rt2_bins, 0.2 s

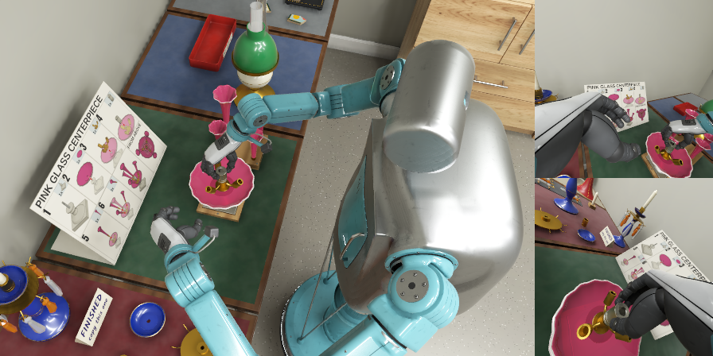R 463 -187 156, -1 3 -100, 89 46 0, 21, tips 14 26 124, 24 61 126, 6 63 126. L 496 60 346, -23 -73 -65, -96 29 0, 40, tips 15 -19 125, 24 -74 126, 6 -75 125. Base. Camera 307 537 1308, 2 -53 -85, -100 -9 4

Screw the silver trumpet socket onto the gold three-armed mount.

0 128 128 128 128 128 54 239 128 128 128 128 128 128 128 128 128 128 128 128 128 128 128 148 128 128 128 128 128 128 128 128 128 128 128 128
